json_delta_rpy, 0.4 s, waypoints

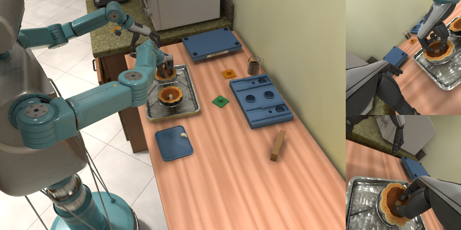R 599 83 58, 0 0 -100, 94 34 0, 10, tips 15 31 124, 16 65 125, 7 45 63. L 599 260 101, 0 0 -100, -92 38 0, 96, tips 15 17 120, 21 -108 123, 4 -111 123. Base. Camera 86 -913 969, 32 61 -72, 84 -54 -9

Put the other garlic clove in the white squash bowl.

{"right": {"position": {"x": -15.4, "y": -40.9, "z": 43.1}, "rotation": {"roll": -0.3, "pitch": 0.0, "yaw": 5.9}, "thumb": {"thumb_x": 0.0, "thumb_y": -1.5, "thumb_z": 0.0}, "index": {"index_x": 0.0, "index_y": -0.3, "index_z": 0.0}, "middle": {"middle_x": -0.5, "middle_y": -2.1, "middle_z": 7.9}}, "left": {"position": {"x": -0.2, "y": -0.2, "z": -0.1}, "thumb": {"thumb_x": 0.5, "thumb_y": 0.4, "thumb_z": -0.2}, "index": {"index_x": 0.1, "index_y": -2.7, "index_z": -2.3}, "middle": {"middle_x": 0.1, "middle_y": 0.5, "middle_z": -0.1}}, "base": {"forward": 0.0, "left": 0.3, "turn_left": 0.0}}
